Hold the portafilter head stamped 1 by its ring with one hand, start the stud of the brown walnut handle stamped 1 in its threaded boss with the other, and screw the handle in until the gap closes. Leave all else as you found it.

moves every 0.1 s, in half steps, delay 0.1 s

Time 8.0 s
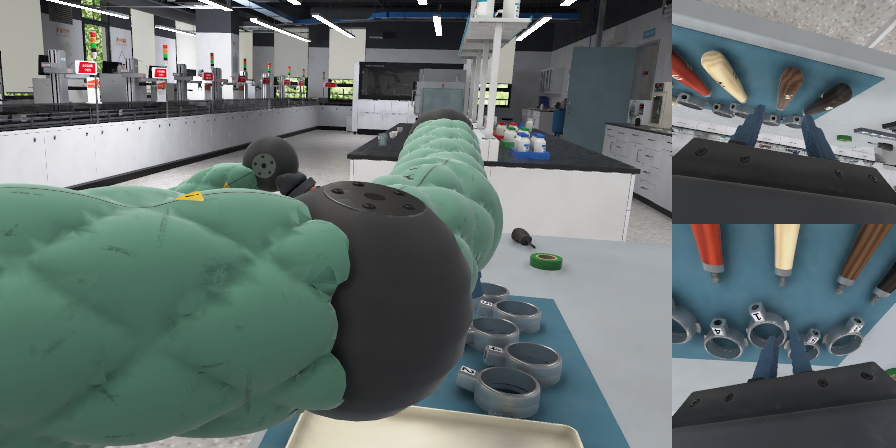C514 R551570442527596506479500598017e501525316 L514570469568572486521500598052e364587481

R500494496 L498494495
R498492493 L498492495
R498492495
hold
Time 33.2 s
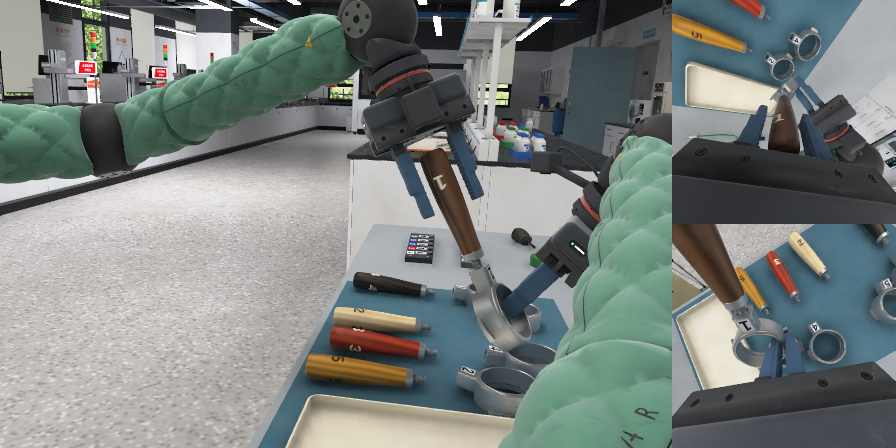C514 R551559400450581531551499586007e509545281 L534531402539588474588472539046e409522478

L498498499454396531500
L498498499454396529500
L497496497454398529500
L497496497454396531500
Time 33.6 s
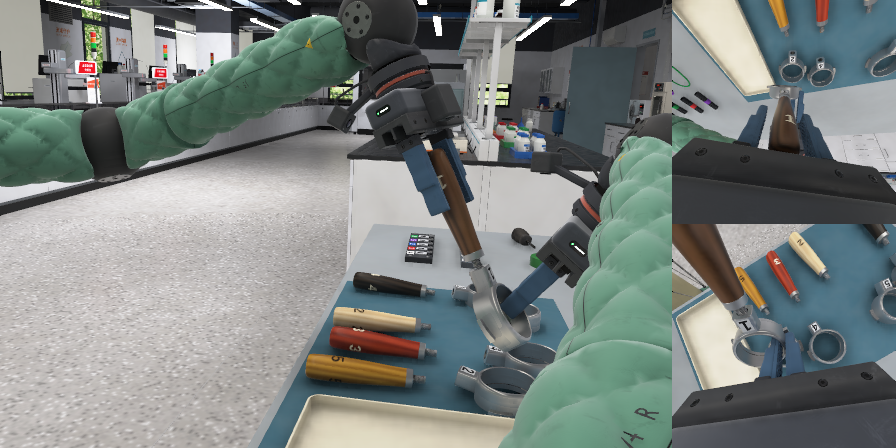C514 R551559400450581531551499586007e509545281 L534532402540588474547505588046e409524478

L499496497454398531500
L498496499454396531500
L498496499454394531500
L496496499454394531500
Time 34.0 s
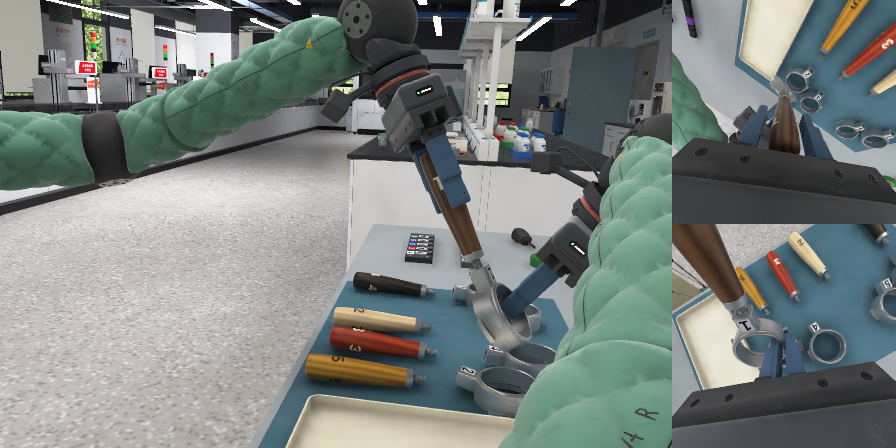C514 R551559400450581531551499586007e509545281 L534531402540588474465541584046e410525478

L497498497454398531500
L499498497454396531500
L499496497454398529500
L498496499454398529500
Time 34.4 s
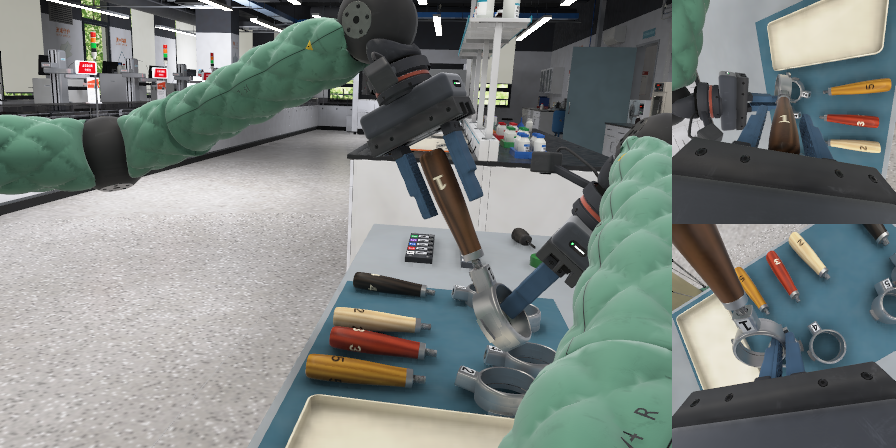C514 R551559400450581531551499586007e509545281 L534532402540588474414546521046e411527477

L498496499454398531500
L498496499454398531500
L499496497454396531500
L497498497459412527500
